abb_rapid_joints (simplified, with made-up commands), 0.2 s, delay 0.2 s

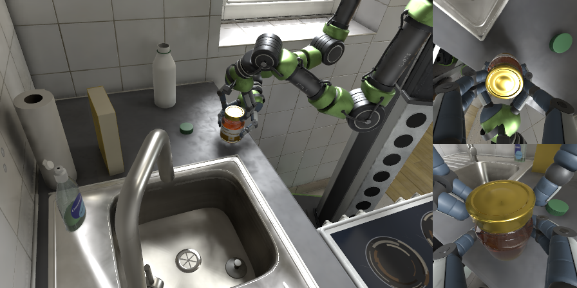R joints -29 5 85 67 -73 25, 498 180 1028, 49 73 -47, 84 -55 3, 67, tips 0 -43 145, 12 41 147, -12 41 146. L joints -1 1 121 20 -87 153, 497 179 1093, 0 0 -100, 83 -55 0, 56, tips 0 37 145, 12 -36 146, -12 -36 147. Torso joints 801. Camera 567 1010 1675, -2 -75 -66, -100 -4 8
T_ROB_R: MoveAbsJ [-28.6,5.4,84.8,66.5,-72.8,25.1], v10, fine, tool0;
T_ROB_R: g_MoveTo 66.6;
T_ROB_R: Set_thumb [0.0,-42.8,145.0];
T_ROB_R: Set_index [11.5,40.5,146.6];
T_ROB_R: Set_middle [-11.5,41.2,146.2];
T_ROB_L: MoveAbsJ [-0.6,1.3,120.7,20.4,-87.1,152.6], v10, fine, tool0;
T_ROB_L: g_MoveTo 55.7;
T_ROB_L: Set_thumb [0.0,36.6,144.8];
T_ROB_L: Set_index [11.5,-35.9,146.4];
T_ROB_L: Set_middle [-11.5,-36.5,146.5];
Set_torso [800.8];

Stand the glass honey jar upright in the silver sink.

T_ROB_R: MoveAbsJ [-28.5,5.3,84.8,66.7,-72.9,25.0], v10, fine, tool0;
T_ROB_R: g_MoveTo 51.9;
T_ROB_R: Set_thumb [0.0,-17.2,140.2];
T_ROB_R: Set_index [11.5,20.2,143.6];
T_ROB_R: Set_middle [-11.5,18.7,142.4];
T_ROB_L: MoveAbsJ [-2.4,0.4,121.8,13.0,-84.2,162.4], v150, fine, tool0;
T_ROB_L: g_MoveTo 40.7;
T_ROB_L: Set_thumb [0.0,12.5,138.5];
T_ROB_L: Set_index [11.5,-16.3,142.4];
T_ROB_L: Set_middle [-11.5,-15.7,142.5];
